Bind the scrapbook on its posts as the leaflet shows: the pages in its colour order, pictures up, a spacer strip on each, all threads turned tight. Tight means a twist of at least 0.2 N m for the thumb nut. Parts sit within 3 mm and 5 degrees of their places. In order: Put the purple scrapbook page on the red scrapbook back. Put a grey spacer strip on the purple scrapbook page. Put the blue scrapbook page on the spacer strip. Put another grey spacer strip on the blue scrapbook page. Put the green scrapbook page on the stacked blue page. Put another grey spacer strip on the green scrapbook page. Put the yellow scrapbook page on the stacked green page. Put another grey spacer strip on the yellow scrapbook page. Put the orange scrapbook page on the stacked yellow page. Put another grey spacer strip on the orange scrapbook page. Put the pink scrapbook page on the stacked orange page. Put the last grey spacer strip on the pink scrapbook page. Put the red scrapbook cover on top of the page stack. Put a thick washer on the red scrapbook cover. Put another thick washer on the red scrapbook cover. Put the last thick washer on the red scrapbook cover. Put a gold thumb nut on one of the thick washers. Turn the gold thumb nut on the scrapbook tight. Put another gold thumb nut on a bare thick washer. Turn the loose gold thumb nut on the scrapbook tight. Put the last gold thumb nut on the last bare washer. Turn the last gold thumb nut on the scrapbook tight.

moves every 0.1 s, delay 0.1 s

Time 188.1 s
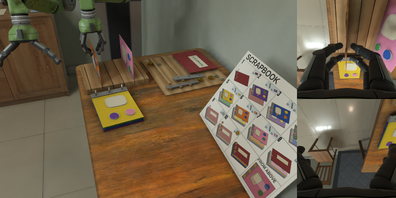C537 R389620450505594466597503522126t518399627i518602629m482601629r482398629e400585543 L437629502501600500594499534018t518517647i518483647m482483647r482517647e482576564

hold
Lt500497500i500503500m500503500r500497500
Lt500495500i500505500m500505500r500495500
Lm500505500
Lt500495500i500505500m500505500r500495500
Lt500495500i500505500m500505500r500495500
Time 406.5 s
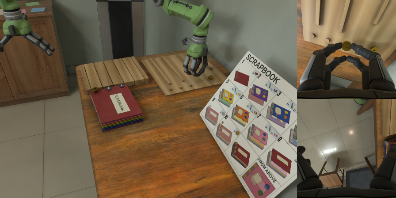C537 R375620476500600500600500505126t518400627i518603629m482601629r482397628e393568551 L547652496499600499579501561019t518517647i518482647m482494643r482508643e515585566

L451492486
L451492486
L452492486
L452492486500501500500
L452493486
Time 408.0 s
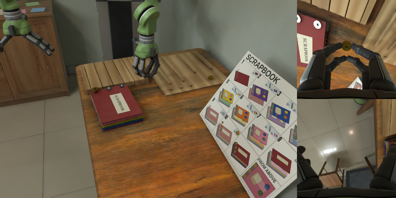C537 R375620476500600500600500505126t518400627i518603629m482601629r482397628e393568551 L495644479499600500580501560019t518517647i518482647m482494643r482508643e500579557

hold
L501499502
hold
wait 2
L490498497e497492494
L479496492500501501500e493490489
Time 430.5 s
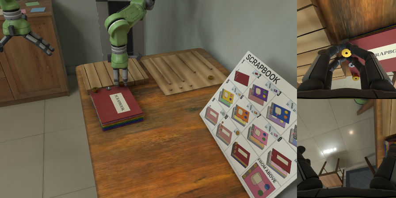C537 R374620476500600500600500505126t518400627i518603629m482601629r482397628e393567551 L468654479500600500483500401000t519505646i518493646m482495646r482506646e491587553

L501500501500547500500t500507500i500496499m500494500r500505499
L501499501499524500500t500509501i500493500m500491501r500507500
hold
Li500495501r500506501
Lr500502501
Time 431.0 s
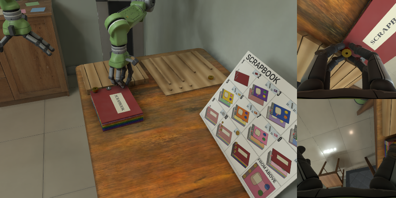C537 R375620476500600500600500505126t518400627i518603629m482601629r482397628e393567551 L468654479501600499443500418010t519513647i518487646m482487646r482513646e491588553

L500500501500487500500
L500500501500463500500
L500499501500446501500
L501499502500440501500
L501500501500440500500
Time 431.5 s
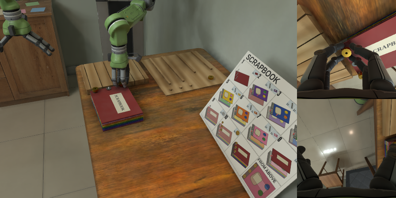C537 R375620476500600500600500505126t518400627i518603629m482601629r482397628e393567551 L468655479500600500507500400012t518514647i518486646m482486647r482514647e491586553

L501500501500440500500
L500499501500440500500
L500499501500439500500
L500499501500440500500
L501500501500440500500
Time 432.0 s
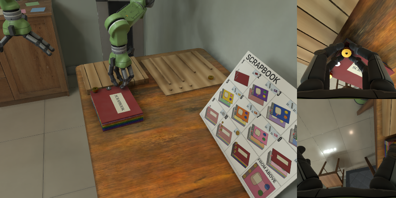C537 R375620476500600500600500505126t518400627i518603629m482601629r482397628e393567551 L468655479500600500587500451012t518514647i518486646m482486647r482514647e491583553

L501500501500440500500
L501499501500439500500
L501499501500439500500
L501500501500440500500
L500499500500440500500
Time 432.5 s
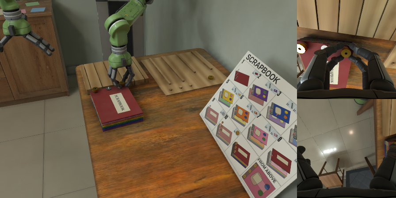C537 R375620476500600500600500505126t518400627i518603629m482601629r482397628e393567551 L468655479500600500583499555012t518514647i518486646m482486647r482514647e490579552

L500499501500440500500
L500499501499439500500e500499499
L501500501499439500500
L501499501500440500500
L501499501500440500500
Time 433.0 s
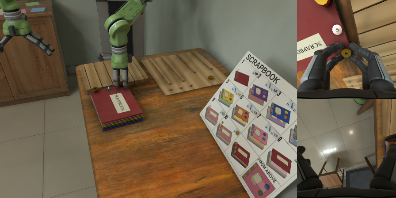C537 R375620476500600500600500505126t518400627i518603629m482601629r482397628e393567551 L468655479500600500478500598012t518514647i518486646m482486647r482514647e490576551

L500499501500440500500
L500500501500440500500
L500499501500440500500
L501499501500440500500
L501499501500440500500t500494500i500505500m500505500r500494500
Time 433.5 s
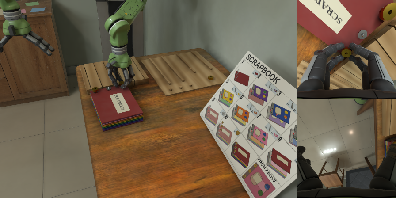C537 R375620476500600500600500505126t518400627i518603629m482601629r482397628e393567551 L468655479500600501406500535012t518514647i518486646m482486647r482514647e490572550

L501499501500440500500
L501499501500453500500t500494500i500505500m500505500r500494500
L501500501500476500500t500494500i500505500m500505500r500494500
Li500505500m500505500
Lt500498499i500502500m500503500r500498499
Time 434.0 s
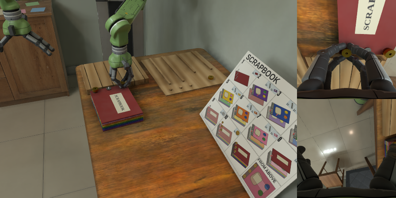C537 R375620476500600500600500505126t518400627i518603629m482601629r482397628e393567551 L468655479499600500408499461000t519507647i518492647m482492647r482507647e490570550

Lt500496497i500505497m500505497r500494496
L500500501500514500500
L500499501500537500500t500495498i500506497m500505497r500493497
L501499501499554500500t500495499i500507498m500506498r500492498
L501499501499559500500t500494498i500508497m500507498r500491497
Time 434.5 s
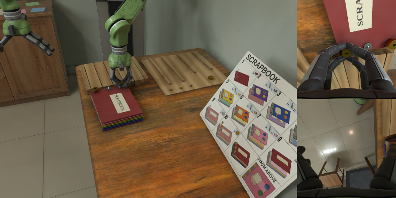C537 R375621476500600500600500505126t518400627i518603629m482601629r482397628e393567551 L468655479500600501400500494000t519505646i518492646m482494646r482506646e490571550

L501499501499560500500i500510496m500508497r500490496
L501499501500561500500t500493497m500509496r500488495
L501499501500561500500t500492496i500512495m500510495r500487494
L500499501500561500500m500511495
L500499501500560501500i500513494
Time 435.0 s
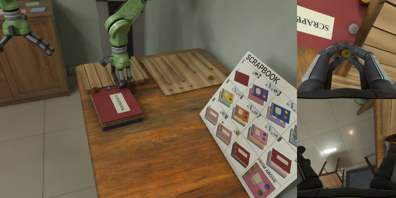C537 R375621476500600500600500505126t518400627i518603629m482601629r482397628e393567551 L468655479500600500449500586000t519504646i518493647m482494646r482506647e490575551

L501499501500560501500
L501499501500561500500
L500499501500560500500
L500499501500560500500
L501499501500561500500
